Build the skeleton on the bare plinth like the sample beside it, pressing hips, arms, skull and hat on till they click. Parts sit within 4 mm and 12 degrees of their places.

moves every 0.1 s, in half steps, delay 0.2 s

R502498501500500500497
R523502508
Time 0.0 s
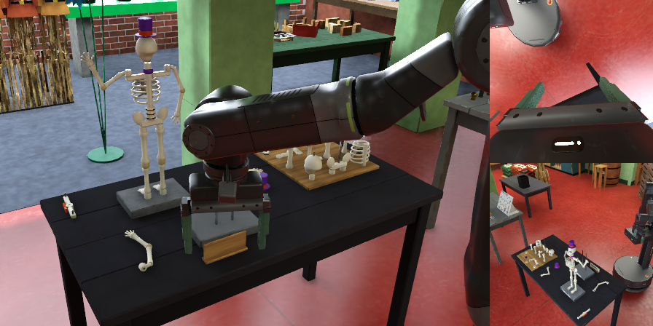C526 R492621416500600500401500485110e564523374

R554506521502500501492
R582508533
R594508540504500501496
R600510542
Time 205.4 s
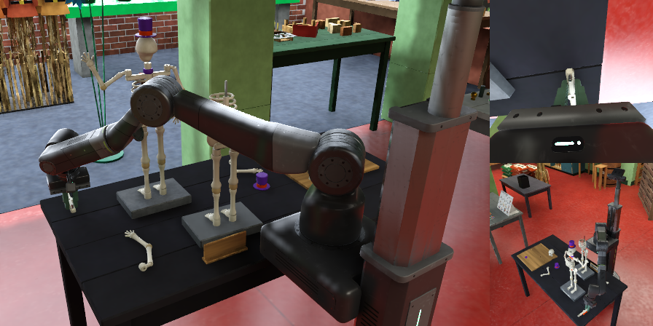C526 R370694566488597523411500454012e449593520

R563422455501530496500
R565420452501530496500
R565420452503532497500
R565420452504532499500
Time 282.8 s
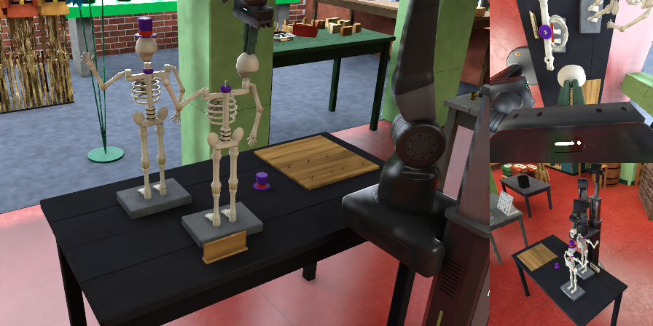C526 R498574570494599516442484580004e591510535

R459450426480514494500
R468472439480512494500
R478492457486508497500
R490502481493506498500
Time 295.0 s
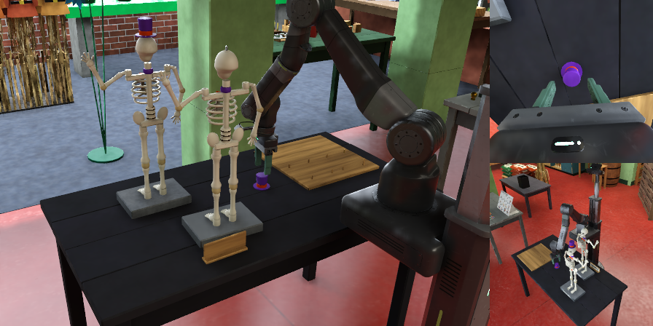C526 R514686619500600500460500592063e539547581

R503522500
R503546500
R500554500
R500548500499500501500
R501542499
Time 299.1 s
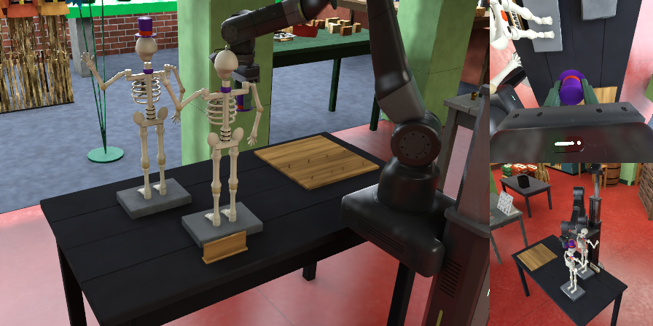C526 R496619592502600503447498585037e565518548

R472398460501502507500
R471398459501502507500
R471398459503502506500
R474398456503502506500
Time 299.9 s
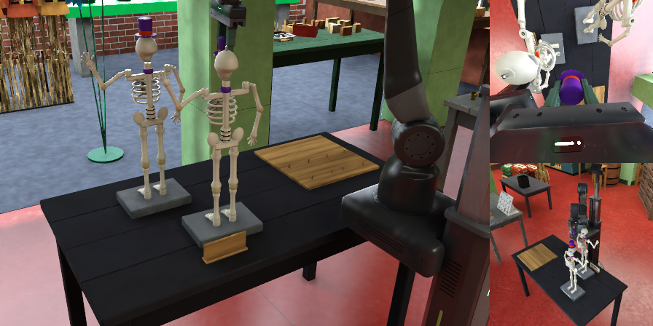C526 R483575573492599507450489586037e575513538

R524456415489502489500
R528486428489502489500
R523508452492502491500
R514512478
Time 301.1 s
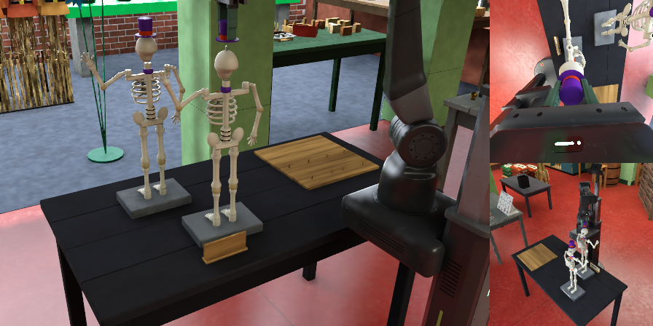C526 R486563551500600500451500587037e577513533

R501516501
R504514501
R503510503
R501504501
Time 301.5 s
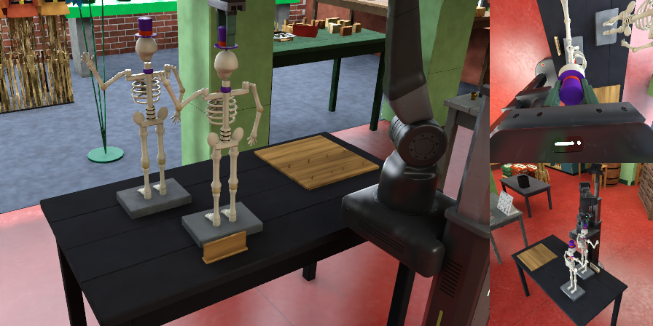C526 R486567550501600499452501588037e576513533

hold
hold
R501498501500500500510
R501498501500500500507
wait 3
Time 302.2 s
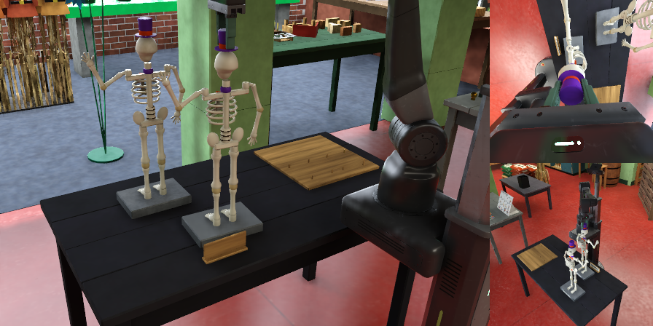C526 R486568550501600499452501588037e576513533

hold
R504502501
R504508501
R503512500
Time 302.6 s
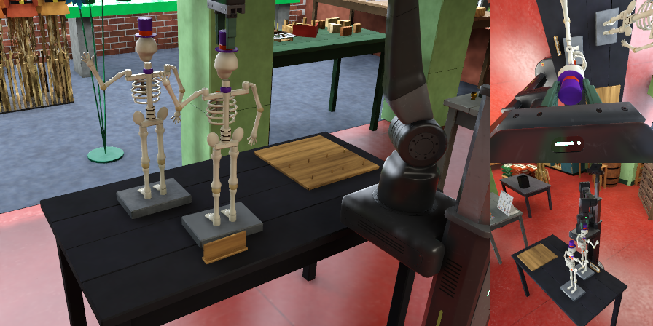C526 R485568550501600499452501588044e576513533

R501512501
R500512500
R500516500
R500520500
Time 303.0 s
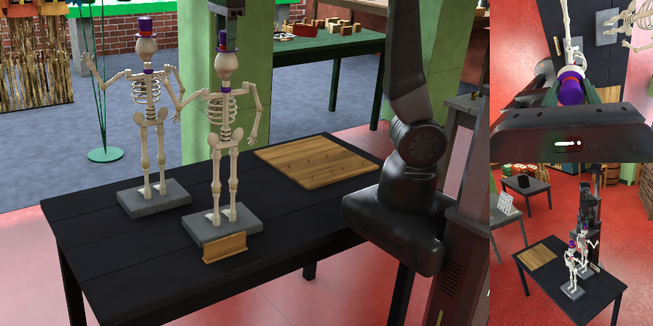C526 R485569550500600499452501588044e576513533

R500524500
R500526500499500496500
R499530501
R499532501
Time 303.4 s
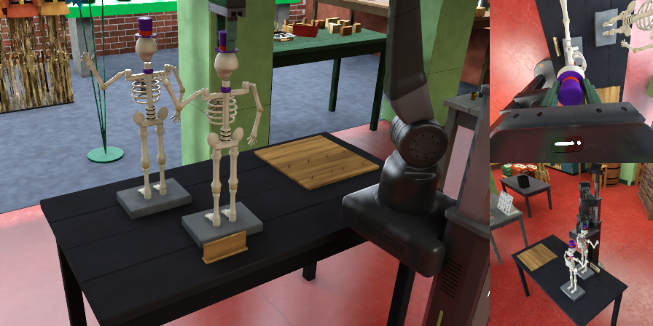C526 R485569550500600500452500588044e576513533

R499534501
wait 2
R500526500
R500516500500500497500
R501508499500500500500
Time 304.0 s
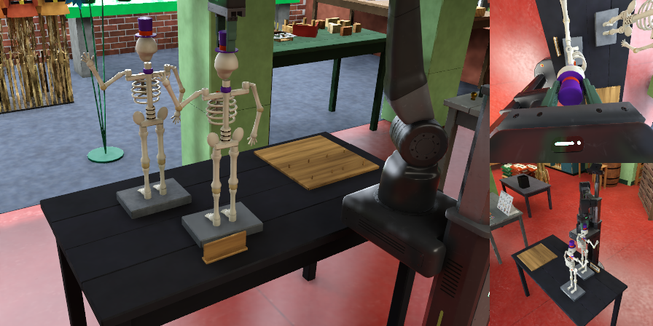C526 R485569551500600500452500588044e576513533

R504500499
hold
hold
R503500500500500500460
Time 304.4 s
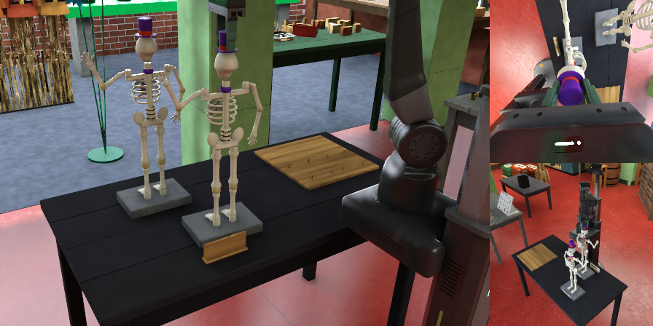C526 R485569550500600500452500588044e576513533

R503500500500500500460
R503500500500500500460
hold
R501500501499500499490
R501500501499500499490
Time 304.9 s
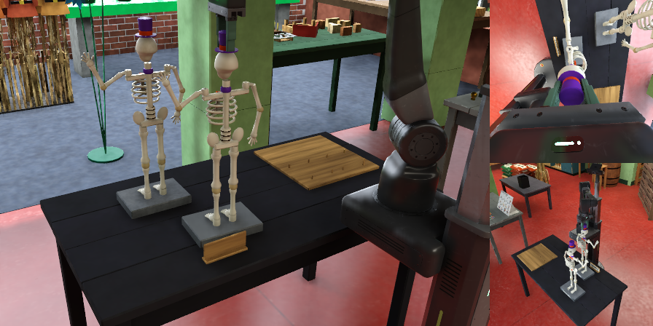C526 R486569550500600500452500588038e577513533

R503500500499500501490
hold
hold
hold
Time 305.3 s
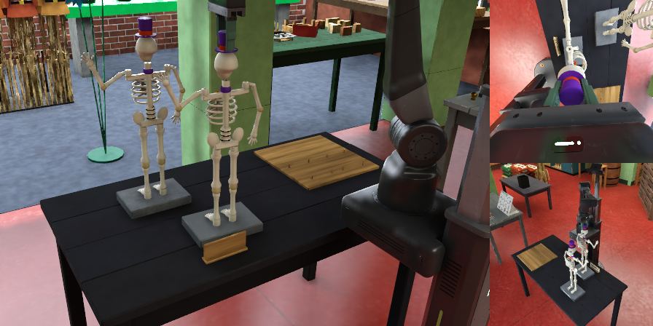C526 R485569550500600500452500588037e576513533

hold
hold
hold
R501498501
R501496501
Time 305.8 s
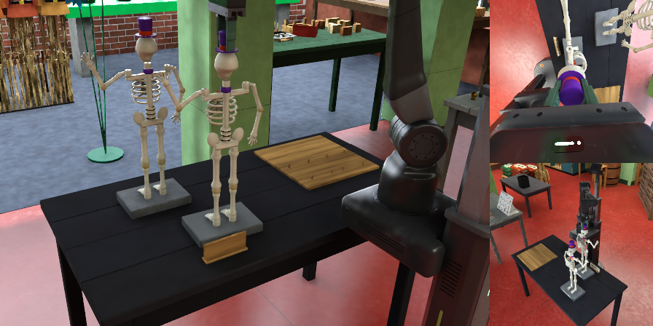C526 R485569550500600500452500588037e577513533

hold
R503494500
hold
hold
R501496501
R501498501
hold
R501500501499500499516
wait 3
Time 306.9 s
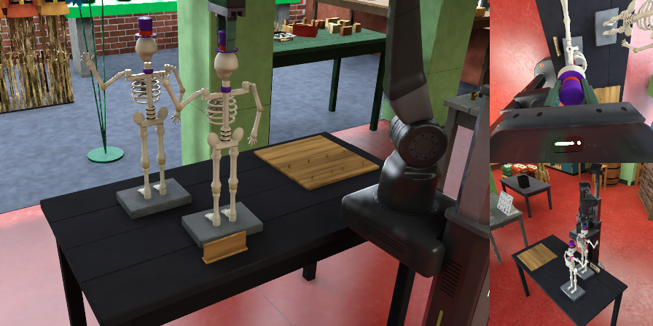C526 R485569550500600500452500588037e576513533

hold
hold
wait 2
R503474500
R504448501
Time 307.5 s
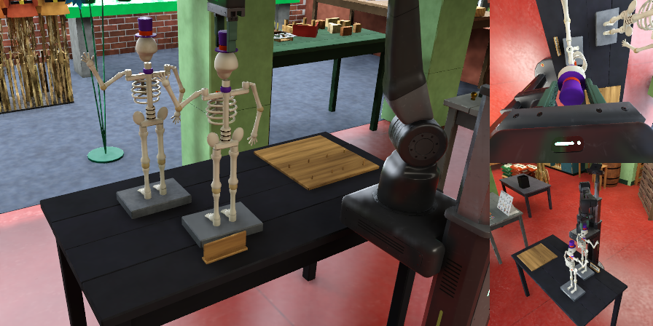C526 R485569550500600499452501588053e576513533

R508434503501498501500
R517442509503496503500
R545472515506496503500
R575506520508496500500
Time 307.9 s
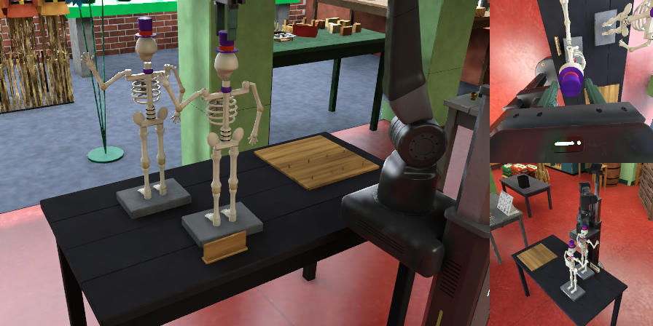C526 R486561550500600500452500587053e576513533

R596528510506500492500
R599536493500504483500
R590520472497504489500
R577496456494504500500
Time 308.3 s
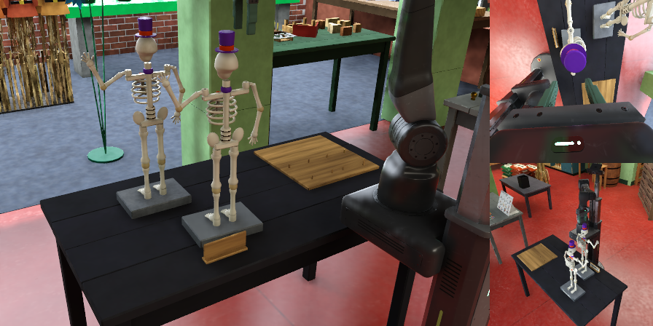C526 R499560553501600504450497586053e589510533

R559480454494502508500
R537478464496500510500
R516486479496500507500
R503494494497500503500
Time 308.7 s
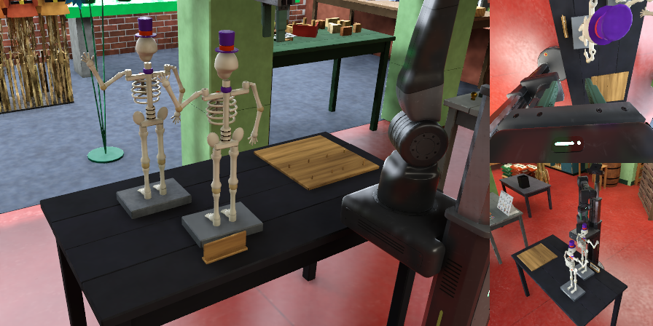C526 R515561546503600501452501588053e605509533

hold
hold
hold
hold
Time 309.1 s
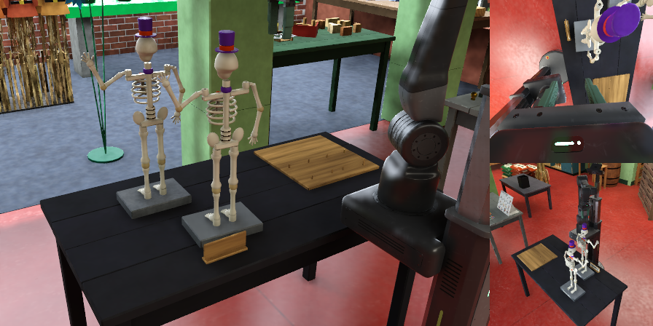C526 R517559543500600499452501588053e609509533

hold
R500500503
hold
hold
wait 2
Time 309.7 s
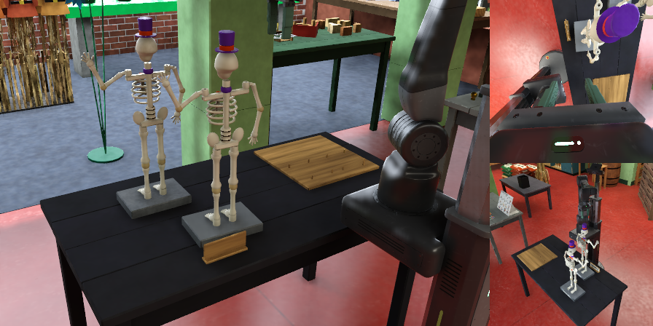C526 R517559543500600499452501588053e608509533

hold
hold
hold
hold
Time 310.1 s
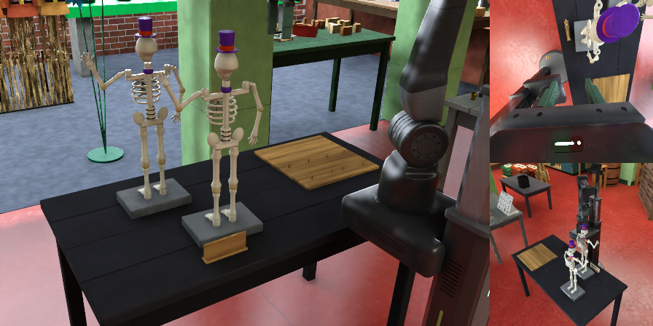C526 R517559543500600499452501588053e608509533

hold
hold
hold
hold
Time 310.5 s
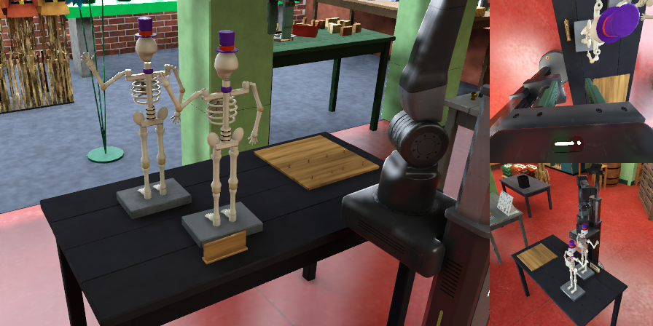C526 R517559543500600499452501588053e608509533

done
